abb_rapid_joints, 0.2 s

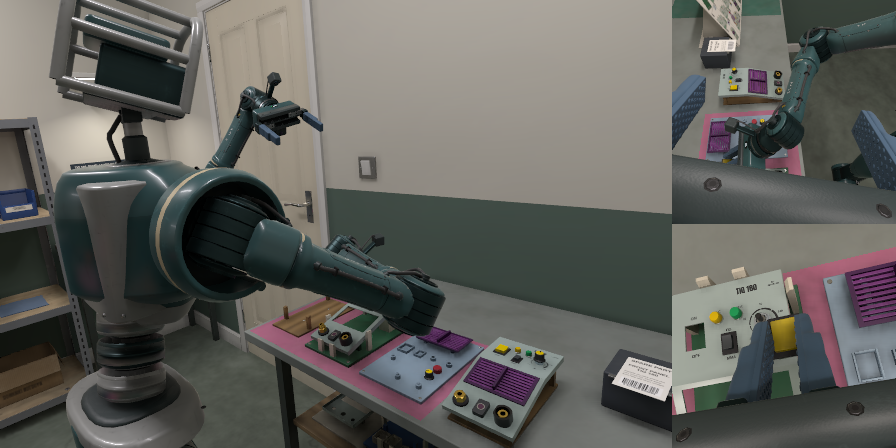R joints 57 26 -76 102 18 -80 -107, 554 -68 127, 71 0 -71, 0 -100 0, 17. L joints 80 32 -30 94 -62 87 -35, 424 65 541, -7 -90 -43, -97 17 -19, 110. Torso joints 448. Base. Camera -222 -725 547, 67 71 -22, 71 -70 -7
T_ROB_R: MoveAbsJ [56.7,25.7,-75.9,101.8,17.6,-80.0,-106.7], vmax, fine, tool0;
T_ROB_R: g_MoveTo 17.4;
T_ROB_L: MoveAbsJ [80.5,31.6,-30.5,94.1,-61.8,87.3,-34.7], vmax, fine, tool0;
T_ROB_L: g_MoveTo 110.0;
Set_torso [447.9];
Set_base [0.0,0.0,0.0];

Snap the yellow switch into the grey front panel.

T_ROB_R: MoveAbsJ [58.2,16.2,-76.9,92.7,16.2,-80.1,-106.2], vmax, fine, tool0;
T_ROB_R: g_MoveTo 0.4;
Set_base [-0.1,0.0,0.0];
